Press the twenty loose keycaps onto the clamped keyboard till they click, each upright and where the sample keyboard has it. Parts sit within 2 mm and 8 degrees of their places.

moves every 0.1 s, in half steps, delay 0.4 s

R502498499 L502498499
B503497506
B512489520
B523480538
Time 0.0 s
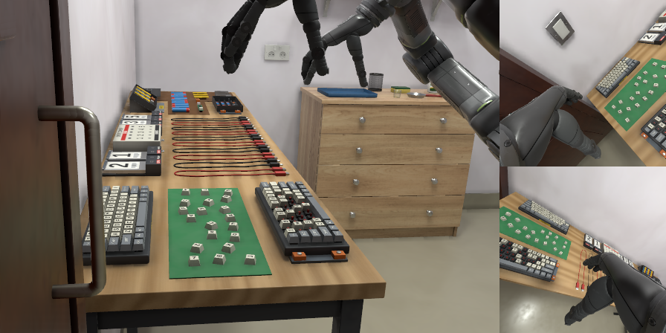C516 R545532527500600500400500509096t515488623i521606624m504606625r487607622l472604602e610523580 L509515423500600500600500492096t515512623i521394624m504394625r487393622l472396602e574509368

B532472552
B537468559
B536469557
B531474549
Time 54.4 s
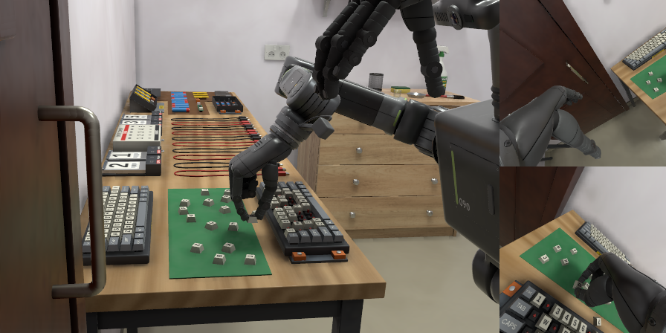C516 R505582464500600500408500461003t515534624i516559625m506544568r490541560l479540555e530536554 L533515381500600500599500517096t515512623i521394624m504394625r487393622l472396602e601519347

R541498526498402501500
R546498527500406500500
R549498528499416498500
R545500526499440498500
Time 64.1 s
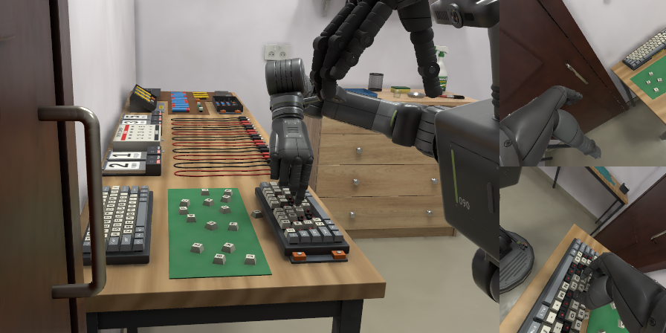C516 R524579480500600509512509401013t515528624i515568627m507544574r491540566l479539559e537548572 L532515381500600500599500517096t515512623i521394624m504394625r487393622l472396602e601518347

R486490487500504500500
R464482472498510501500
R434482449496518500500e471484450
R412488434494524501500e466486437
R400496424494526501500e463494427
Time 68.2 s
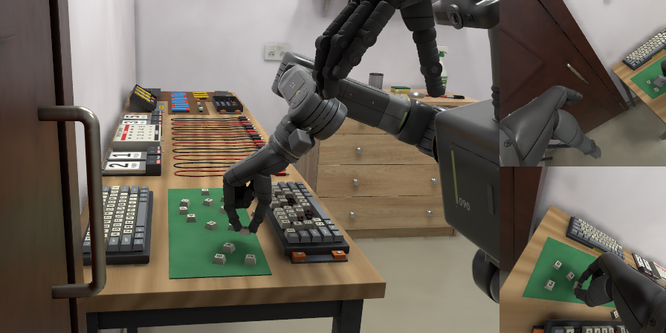C516 R501583452499600499403500523003t515533625i516557626m507544568r490541560l479540555e526532528 L533514380500600500599500517096t515512623i521394624m504394625r487393622l472396602e601519347

R545492512499594498500e511500449
R548496513499584498500e489532474
R544502515500562500500e490524490
R539502513500538500500e495510496
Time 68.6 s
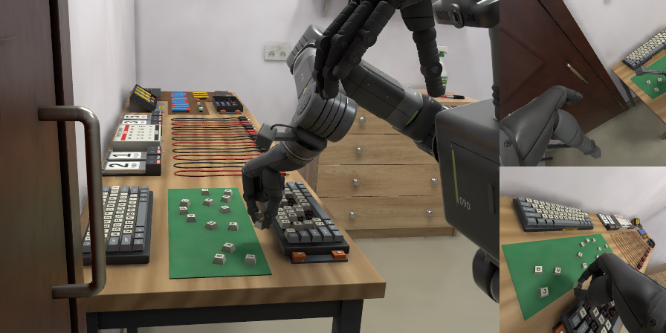C516 R508581454499600500438499578003t515533625i516557626m507544568r490541560l479540555e533518512 L533515380500600500599500517096t515512623i521394624m504394625r487393622l472396602e601518347

R527504508t502507498l500500499e498504496
R514508504e497506495
R504506503499500498500
hold
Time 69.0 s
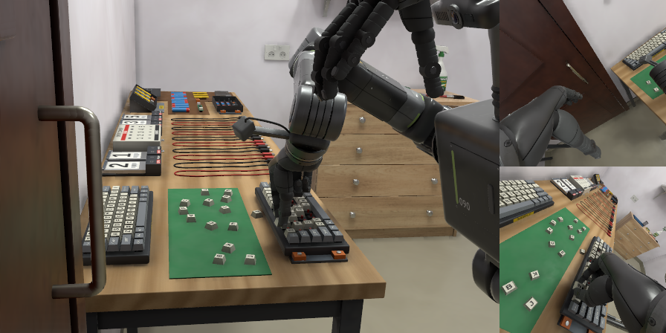C516 R516581456499600500484500599003t515533625i516557626m507544568r490541560l479540555e534519506 L533515381500600500599500517096t515512623i521394624m504394625r487393622l472396602e601518347

hold
R501500502
R501500502500500500500
R501500502500498500500
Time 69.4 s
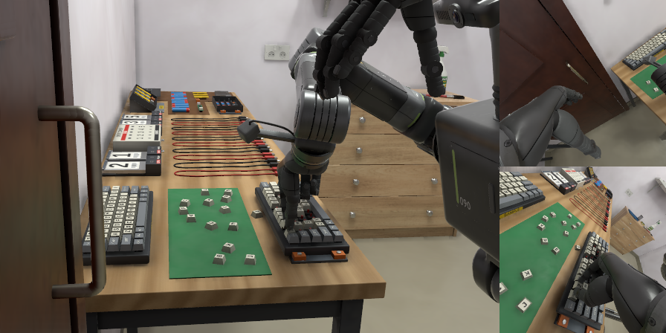C516 R519582457500600500488500599003t516533625i516557626m507544568r490541560l479540554e534520506 L533514381500600500599500517096t515512623i521394624m504394625r487393622l472396602e601518347

R503500505500494500500e504492500
R503500505500492500500e506488503
R503500505
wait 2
R502500504t500504499i501497499
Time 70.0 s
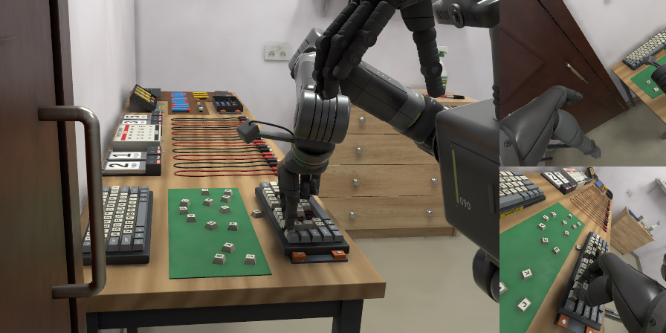C516 R519582457500600500487500599003t516533625i516557626m507544568r490541560l479540554e534519506 L533515381500600500599500517096t515512623i521394624m504394625r487393622l472396602e601518347

R503500505500498500500t500501500i500499500e505492497
Rt500499500i500501500e505492497
Rt500499500i500502500
Rt500498500i500503500
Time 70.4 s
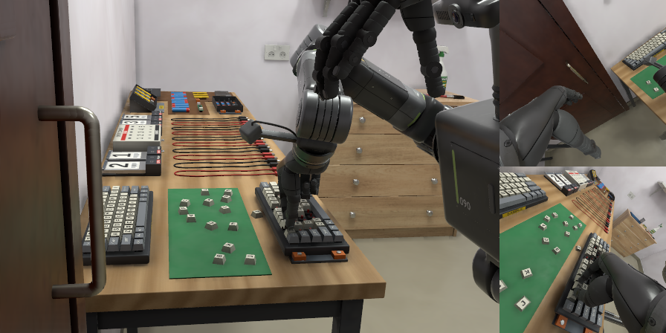C516 R519582457500600500485500599003t516533625i516557626m507544568r490541560l479540554e535518507 L533515380500600500599500517096t515512623i521394624m504394625r487393622l472396602e601518347

Rt499497500i499503500
Rt499494500i499508500m500500502r500500502l500500502
Ri499509500m500499503l500499502
Rt499494499m500499504l501499503
